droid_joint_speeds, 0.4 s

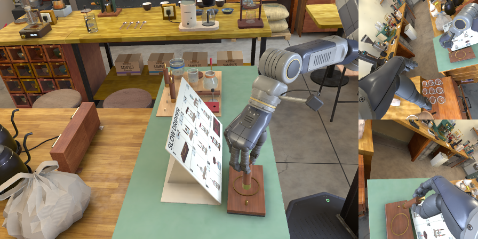R joints -58 72 59 45 -50 -61 -9, 591 196 1092, 0 -1 -100, 88 48 -1, 13, tips 15 31 124, 24 59 126, 6 60 125, -10 43 56, -22 42 51. L joints 92 94 -42 110 98 -98 22, 362 370 1348, 0 0 -100, -100 0 0, 96, tips 15 12 123, 21 -106 124, 4 -106 125, -13 -107 122, -28 -104 102. Torso joints 736. Base. Camera 827 661 1613, -14 -79 -60, -97 24 -8

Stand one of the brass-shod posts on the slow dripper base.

[0.02, -0.12, 0.03, -0.11, 0.01, 0.19, 0.06, 1.00, 0.000, 0.000, 0.000, 0.000, 0.000, 0.000, 0.000, 0.000, 0.000, 0.000, 0.000, 0.000, 0.000, 0.000, 0.000, 0.00, 0.00, 0.00, 0.00, 0.00, 0.00, 0.00, 0.00, 0.000, 0.000, 0.000, 0.000, 0.000, 0.000, 0.000, 0.000, 0.000, 0.000, 0.000, 0.000, 0.000, 0.000, 0.000, 0.001, 0.000, 0.000, 0.000]
